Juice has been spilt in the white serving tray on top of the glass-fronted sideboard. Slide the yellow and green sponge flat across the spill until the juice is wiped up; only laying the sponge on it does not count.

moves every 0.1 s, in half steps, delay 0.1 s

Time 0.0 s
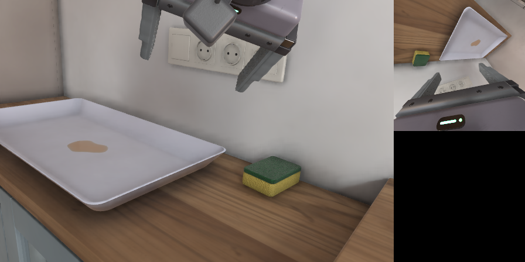C518 R500512349480558579404473495110e481401285

hold
R498504501499496498500
R492516499494482487500
R483540498489456471500
R485562497482428453500
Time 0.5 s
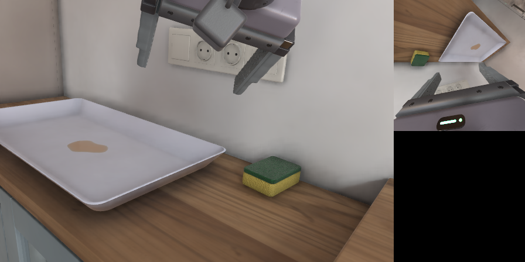C518 R498516349474564572403483480110e482402288

R501580494478404435500
R530586496476384421500
R566578508478372411500
R598560533483366408500
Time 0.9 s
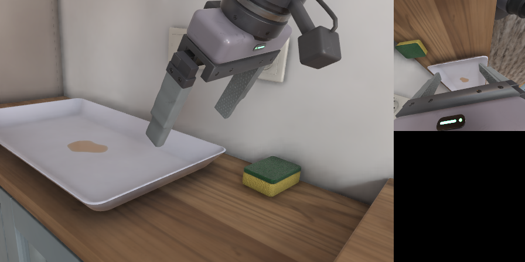C518 R505534349473590535454519414110e482409301

R613536564487368409500
R612510591489380415500
R593492602492400428500
R564482593495424444500
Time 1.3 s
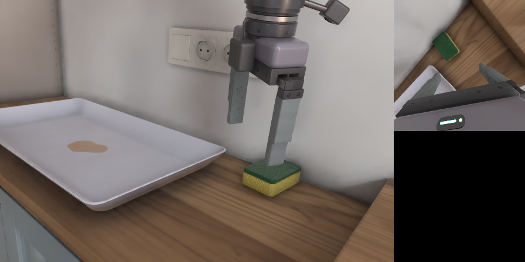C518 R528538366509598518551511415110e478417316

R538484562499454464500
R516492528500482484500
hold
hold
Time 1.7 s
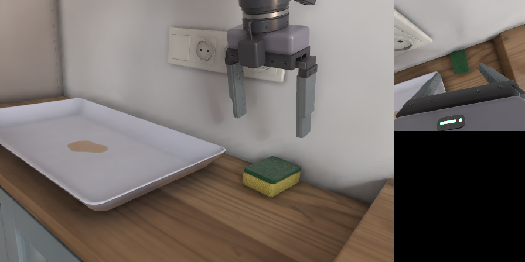C518 R532536375521596520569500427110e476418319

R503510500502500499496
R507522505502500499485
R512542511500502500500
R516562516500502500478
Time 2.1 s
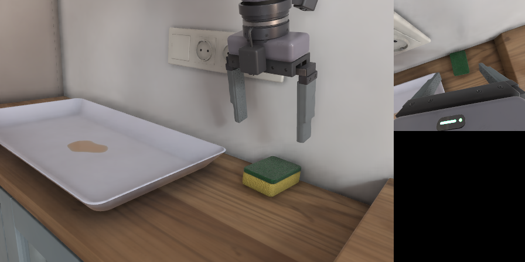C518 R534541376521596520568500427095e477422321

R518570516
R517570514
R516562513
R512552511
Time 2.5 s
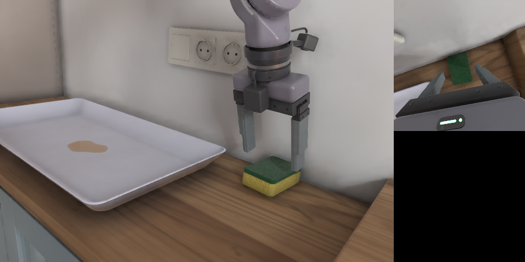C518 R538555380521596520568500427088e481437325

R508538506
R504526505
R503512503
hold
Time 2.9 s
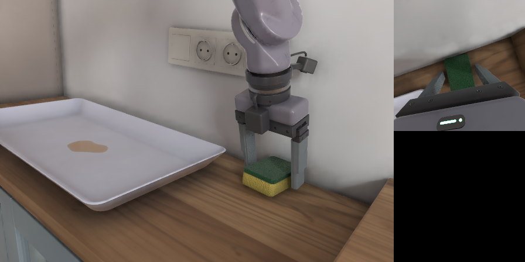C518 R539562381521596520568500427088e483443326

hold
R500500500500500500462
hold
hold
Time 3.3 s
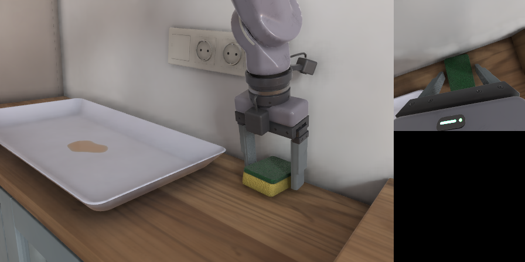C518 R539562381521596520568500427088e483443326

hold
hold
hold
hold
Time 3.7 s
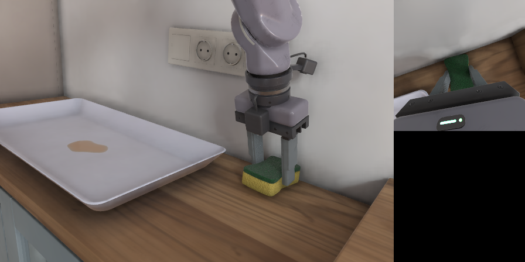C518 R539561381521596520568500427052e483443326

hold
hold
hold
R496488495
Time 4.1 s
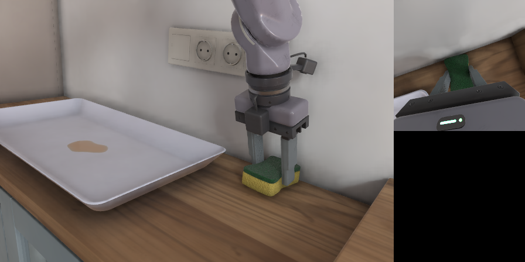C518 R539562381521596520568500427052e483443326

R486470493500498500500
R464450494500496500500
R441438497498492501500
R422438503498488501500
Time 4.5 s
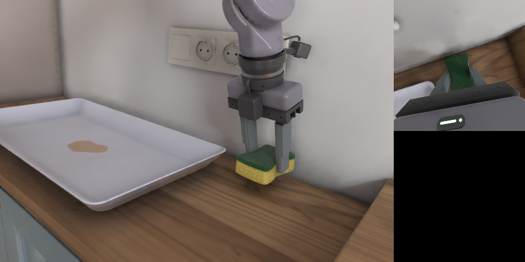C518 R531552380521595521571500429052e478430325

R410446510498484501500
R402466519498480501500
R397484526498476501500
R393498531498474501500
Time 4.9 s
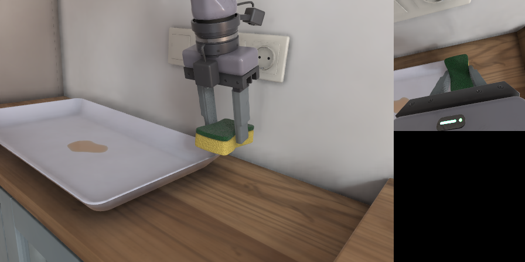C518 R511544383518595524580499440052e467418326

R392506533500474503500
R392514530500476503500
R395520527500478503500
R398524525501480502500
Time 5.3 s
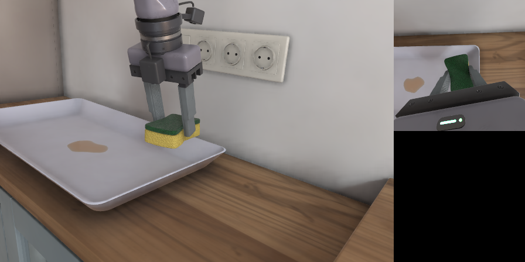C518 R488546389513596526590499456052e457416332

R406526521501484502500
R429522515500490500500
R454514510498494501500
R477508506
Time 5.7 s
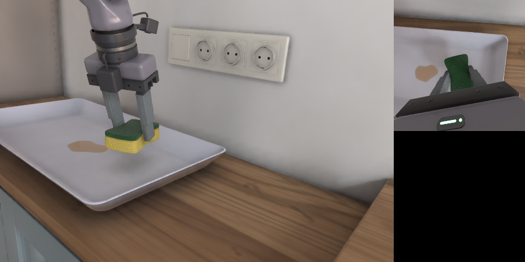C518 R472551393511596527593499463052e450417336

hold
hold
hold
R493512504501498502500
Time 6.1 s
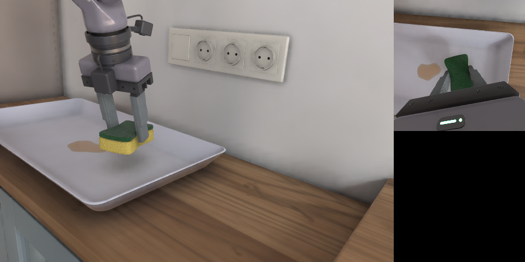C518 R471551393511596527593500464052e449418336

R485526507501496502500
R477538514500494500500
R470544517500492500500
R457534523502490499500
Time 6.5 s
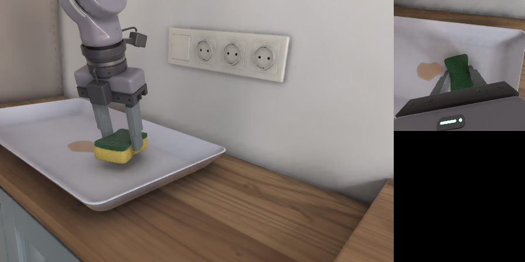C518 R467559396509596527595500468052e448424340

R445518530502488499500
R438506535500486500500
R436502535500486500500
R436502535500486500500
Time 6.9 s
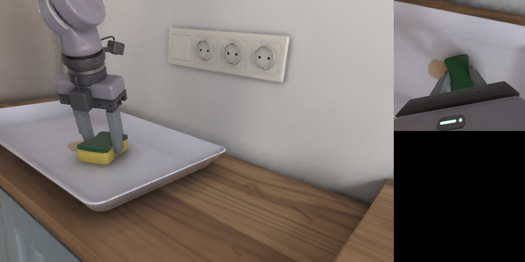C518 R454561403507596528597500477052e440427344

R434502537501486502500
R434502537501486502500
R437502537500486500500
R441502539500488500500
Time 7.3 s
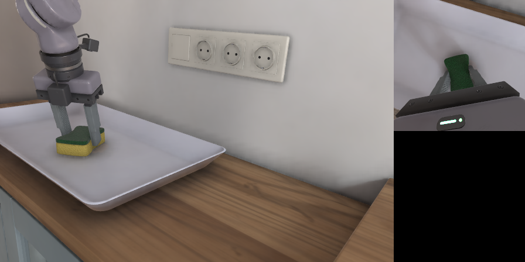C518 R441561410504596529599499488052e432430347

R451502535501490502500
R484502524500496503500
R517502512500504503500
R545500491501510502500
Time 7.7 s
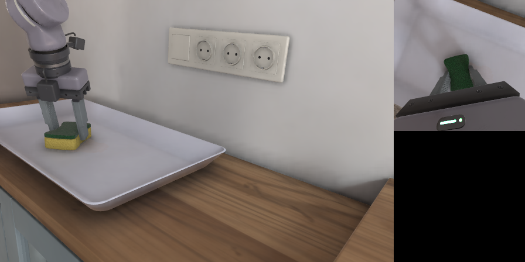C518 R436561416503596529600500490052e430433348

R559500474502512499500
R567502465500512500500
R567502462500514500500
R566502463500514500500
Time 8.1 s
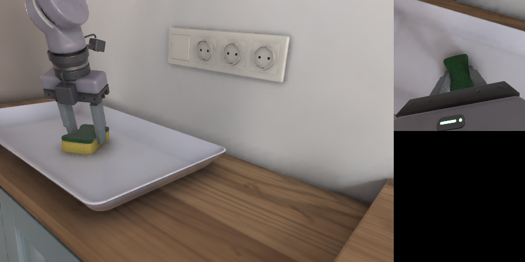C518 R450561409505596529598500481052e438430346

R564500465499514498500
R566494463499514498500
R566484461500514500500
R564464465500514500500
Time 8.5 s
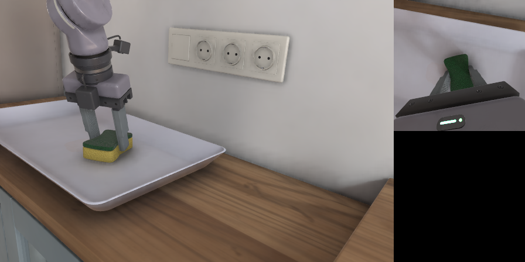C518 R463559401508595529596500471052e446426342

R557450468497514500500
R542456475497510500500
R527472483499506498500
R515486493
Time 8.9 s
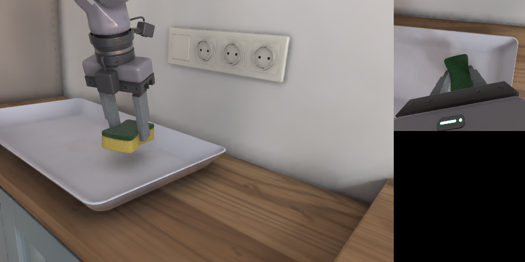C518 R473551396510596527593500464052e450419337

hold
hold
hold
R515496496500502500500
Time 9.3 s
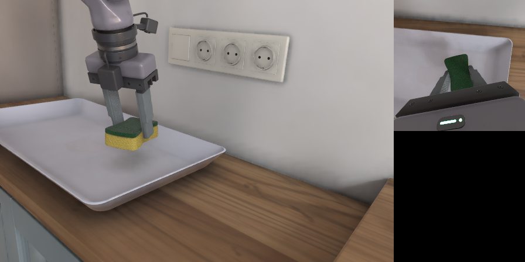C518 R473550396511596527593500464052e450418336

R532490492500506500500
R558482483500510500500
R580478475500512500500
R594480469500516500500
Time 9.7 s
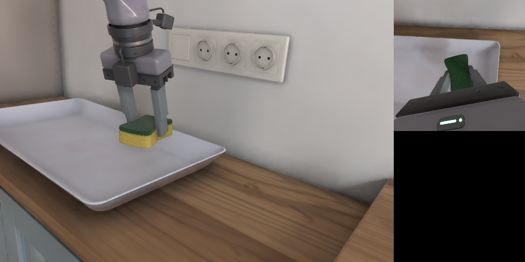C518 R485547392512596527591500458052e456417333

R598482465500518500500
R601486463500520500500
R603492461499522498500
R602498460499524498500
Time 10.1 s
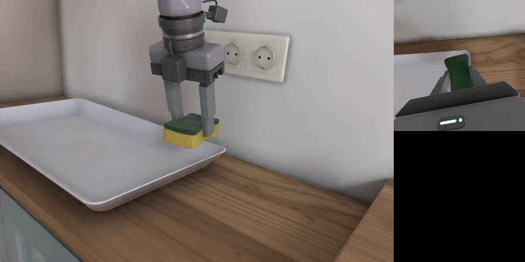C518 R507544384515596525583501445052e467417327

R601506463499526498500
R598524471499524498500
R589544478500520497500
R573562491500516497500
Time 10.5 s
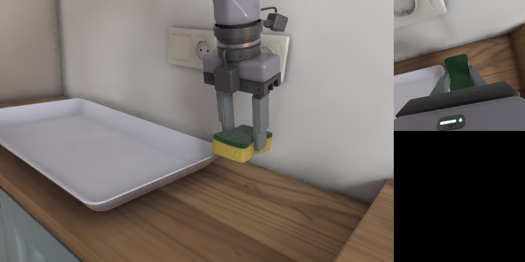C518 R528548378519596521573501431052e477426323

R557572502500512497500
R534560506
R514540504500502497500
R503518503
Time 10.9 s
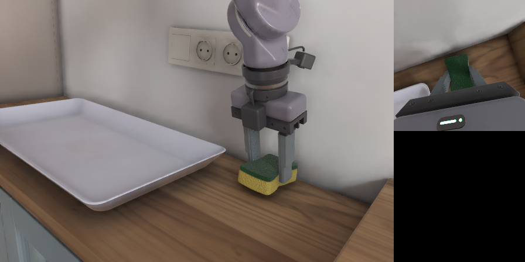C518 R537561378521596520569500427052e482439325

R500506503
hold
hold
R500500500500500500536
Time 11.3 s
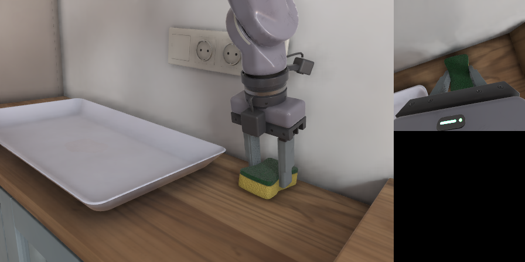C518 R537561378522596520569500427052e482440325

hold
hold
hold
hold
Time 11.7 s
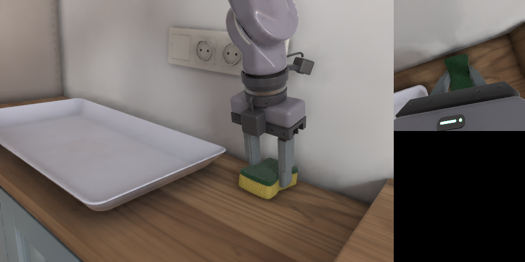C518 R537561378521596520569500427072e482440325

hold
R499498498
R496486498
R492468494
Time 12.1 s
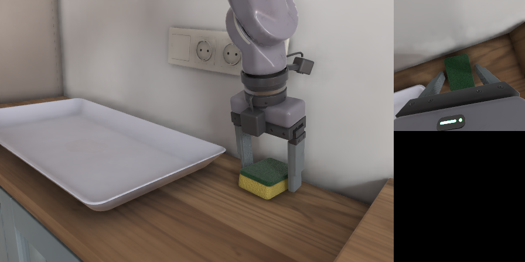C518 R537560378522596520569500427088e482439325

R487440487
R482416481
R479404481
R479408481
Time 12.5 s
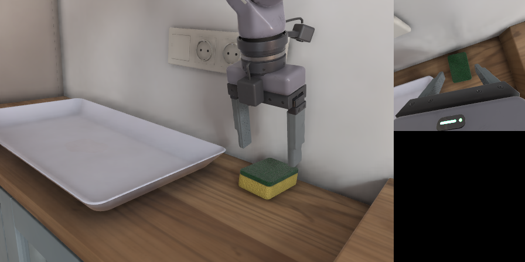C518 R533544375522595521569500427088e478423321

R486432486
R491456492
R496480495
R499494498
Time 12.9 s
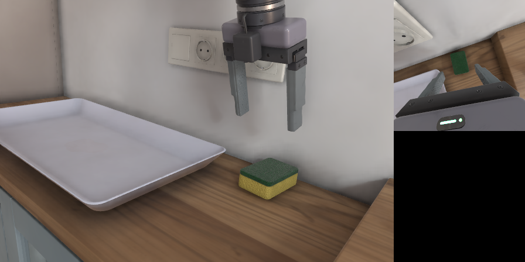C518 R530533372522595520569500427088e474414317

hold
hold
hold
hold
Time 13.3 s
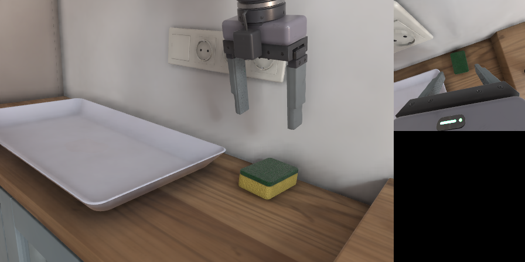C518 R531533372522596520569500427088e474414318

hold
hold
hold
hold
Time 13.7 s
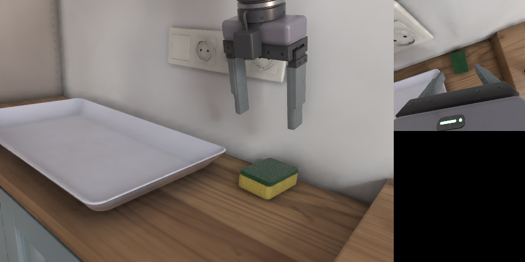C518 R531533372521596520569500427088e474414318

hold
hold
hold
hold
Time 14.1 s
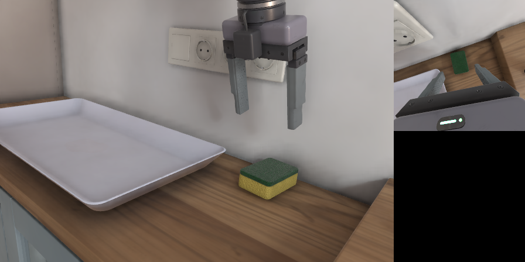C518 R531533372521596520569500427088e474414318

hold
hold
hold
hold
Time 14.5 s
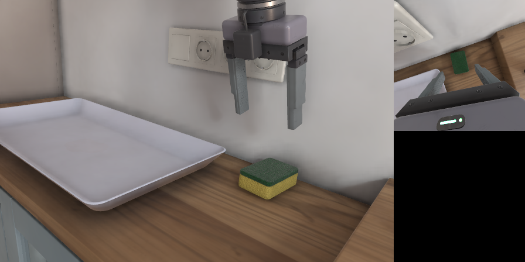C518 R531533372521596520569500427088e474414318

done
